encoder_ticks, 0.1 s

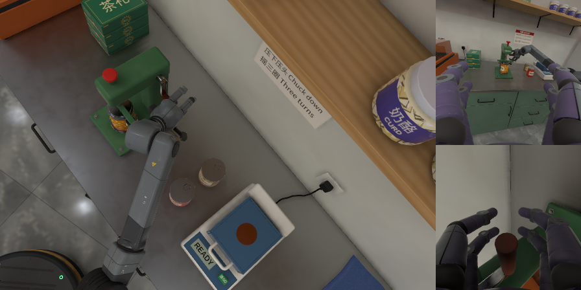R joints 44 50 -12 67 -148 55 28, 861 -638 177, 75 -37 -55, -40 41 -82, 40, tips 22 -30 176, 22 29 176, -22 29 176, -22 -30 176. L joints -7 32 20 141 -85 60 -113, 468 96 370, 54 -84 -7, -83 -54 14, 151, tips 22 88 176, 22 -88 176, -22 -88 176, -22 88 176. Torso joints 636. Camera 393 -632 1150, 32 -14 -94, 9 -98 17
2545,2620,1914,2805,359,2673,2368,40,22,-30,176,22,29,176,-22,29,176,-22,-30,176,1971,2412,2281,3655,1081,2727,761,151,22,88,176,22,-88,176,-22,-88,176,-22,88,176,636

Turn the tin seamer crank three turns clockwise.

2544,2621,1915,2806,359,2673,2369,32,22,-24,176,22,23,176,-22,24,176,-22,-25,176,1970,2412,2282,3656,1081,2727,761,151,22,88,176,22,-88,176,-22,-88,176,-22,88,176,636
